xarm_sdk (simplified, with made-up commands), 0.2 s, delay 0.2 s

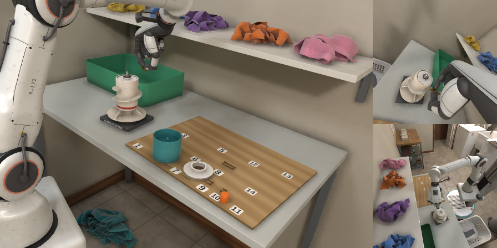R 562 310 227, 1 3 -100, 3 100 3, 1, tips 25 50 155, 26 81 157, 9 64 89, -15 61 80, -32 60 72. Base. Camera 19 -666 572, 54 71 -44, 82 -57 8
arm.set_servo_cartesian([561.8, 309.8, 227.1, 178.5, 0.4, 178.2])
arm.set_gripper_position(5)
arm.move_thumb(25.1, 50.3, 155.4)
arm.move_index(26.1, 80.6, 156.9)
arm.move_middle(9.1, 64.2, 89.3)
arm.move_ring(-14.8, 60.8, 79.7)
arm.move_little(-31.5, 59.5, 72.4)
base.move(0.0, 0.0, 0.0)

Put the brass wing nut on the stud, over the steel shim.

arm.set_servo_cartesian([525.9, 373.1, 240.5, 178.2, 0.0, 185.7])
arm.set_gripper_position(2)
arm.move_thumb(25.1, 55.6, 153.0)
arm.move_index(26.1, 76.6, 154.9)
arm.move_middle(9.1, 64.2, 89.2)
arm.move_ring(-15.1, 61.0, 79.2)
arm.move_little(-30.9, 59.5, 72.4)
base.move(0.1, 0.0, 0.0)
